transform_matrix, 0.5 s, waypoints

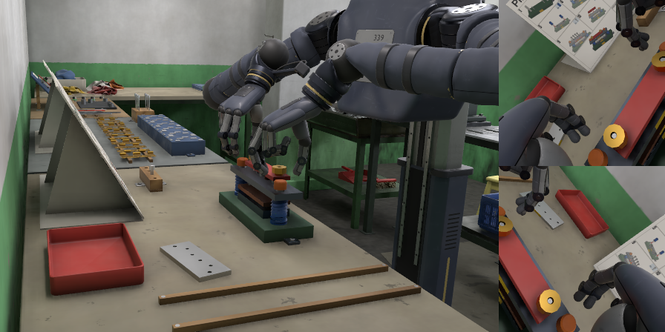R 399 -61 130, -1 0 -100, 95 32 -1, 44, tips 15 17 124, 24 76 126, 6 76 125, -10 40 66, -21 39 60. L 421 134 131, 0 0 -100, -85 52 0, 44, tips 15 -17 124, 24 -76 126, 6 -76 125, -10 -40 66, -22 -39 60. Base. Camera 917 942 352, -46 -86 -23, -88 46 3
right matrix: -0.323 0.946 -0.006 0.399 0.946 0.323 -0.001 -0.061 0.001 -0.006 -1.000 0.130; gripper: 0.044; thumb: 0.015 0.017 0.124; index: 0.024 0.076 0.126; middle: 0.006 0.076 0.125; ring: -0.010 0.040 0.066; little: -0.021 0.039 0.060
left matrix: -0.521 -0.854 -0.003 0.421 -0.854 0.521 -0.004 0.134 0.005 0.000 -1.000 0.131; gripper: 0.044; thumb: 0.015 -0.017 0.124; index: 0.024 -0.076 0.126; middle: 0.006 -0.076 0.125; ring: -0.010 -0.040 0.066; little: -0.022 -0.039 0.060
base: 0.000 0.000 0.000

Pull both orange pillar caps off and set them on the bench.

right matrix: -0.323 0.947 -0.004 0.398 0.947 0.323 -0.001 -0.060 0.000 -0.004 -1.000 0.103; gripper: 0.034; thumb: 0.015 0.018 0.124; index: 0.024 0.072 0.126; middle: 0.006 0.072 0.125; ring: -0.010 0.041 0.066; little: -0.021 0.038 0.060
left matrix: -0.520 -0.854 -0.001 0.420 -0.854 0.520 -0.007 0.135 0.006 -0.003 -1.000 0.104; gripper: 0.033; thumb: 0.015 -0.020 0.124; index: 0.024 -0.072 0.126; middle: 0.006 -0.072 0.125; ring: -0.010 -0.040 0.065; little: -0.021 -0.039 0.060
base: 0.000 0.000 -0.001
